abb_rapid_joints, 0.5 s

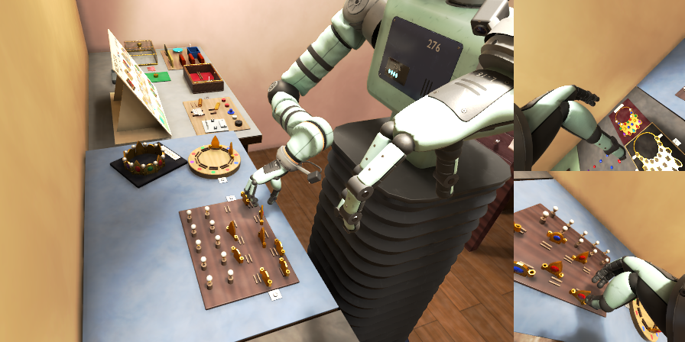R joints 32 23 -66 115 49 -132 138, 350 -51 72, 0 0 -100, 96 -29 0, 22, tips 13 22 104, 21 57 106, 6 57 105. L joints 85 104 -60 114 119 -85 60, 420 374 462, 0 0 -100, -100 0 0, 81, tips 13 10 103, 18 -89 104, 3 -90 105. Torso joints 387. Base. Camera 615 533 651, -31 -73 -61, -94 34 6
T_ROB_R: MoveAbsJ [32.4,22.6,-65.6,114.8,48.9,-132.2,137.9], vmax, fine, tool0;
T_ROB_R: g_MoveTo 22.2;
T_ROB_R: Set_thumb [12.6,22.2,104.3];
T_ROB_R: Set_index [20.6,57.1,105.7];
T_ROB_R: Set_middle [5.9,56.9,104.6];
T_ROB_L: MoveAbsJ [85.4,104.3,-60.5,114.5,119.4,-85.4,60.0], vmax, fine, tool0;
T_ROB_L: g_MoveTo 80.6;
T_ROB_L: Set_thumb [12.7,10.3,103.3];
T_ROB_L: Set_index [17.8,-89.0,104.3];
T_ROB_L: Set_middle [3.4,-89.5,105.3];
Set_torso [387.1];
Set_base [0.0,0.0,0.0];

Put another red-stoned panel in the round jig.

T_ROB_R: MoveAbsJ [32.6,23.2,-66.9,113.4,47.1,-129.1,137.3], vmax, fine, tool0;
T_ROB_R: g_MoveTo 12.4;
T_ROB_R: Set_thumb [12.6,27.2,104.3];
T_ROB_R: Set_index [20.0,50.3,105.1];
T_ROB_R: Set_middle [4.9,52.9,105.1];
Set_base [0.1,0.1,0.0];
